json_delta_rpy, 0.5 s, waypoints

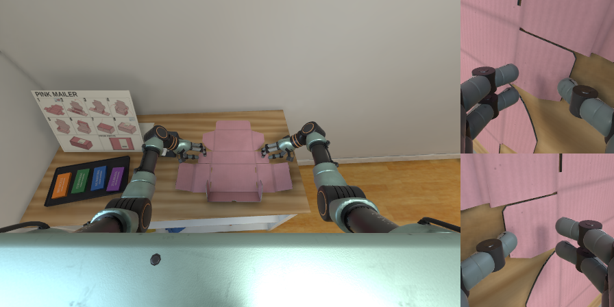R 539 -181 32, 0 63 -77, 0 77 63, 33, tips 0 -26 145, 12 24 147, -12 24 147. L 542 149 31, 11 -60 -80, -14 78 -61, 33, tips 0 27 146, 12 -24 147, -12 -24 147. Base. Head 0 60. Camera 119 0 770, 50 0 -86, 0 -100 0

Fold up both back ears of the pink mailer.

{"right": {"position": {"x": -0.1, "y": 6.6, "z": 30.8}, "rotation": {"roll": 10.5, "pitch": 0.3, "yaw": -0.1}, "grip": 0.17, "thumb": {"thumb_x": 0.0, "thumb_y": 2.1, "thumb_z": 0.0}, "index": {"index_x": 0.0, "index_y": 0.1, "index_z": -0.1}, "middle": {"middle_x": 0.0, "middle_y": 0.2, "middle_z": 0.1}}, "left": {"position": {"x": -1.3, "y": -7.3, "z": 30.8}, "rotation": {"roll": -10.9, "pitch": -2.0, "yaw": -0.4}, "grip": 0.17, "thumb": {"thumb_x": 0.0, "thumb_y": -4.2, "thumb_z": -0.3}, "index": {"index_x": 0.0, "index_y": -0.1, "index_z": -0.1}, "middle": {"middle_x": 0.0, "middle_y": -0.1, "middle_z": -0.1}}, "base": {"forward": -0.3, "left": 0.4, "turn_left": 0.0}, "head": {"pan": 0.6, "tilt": 0.1}}
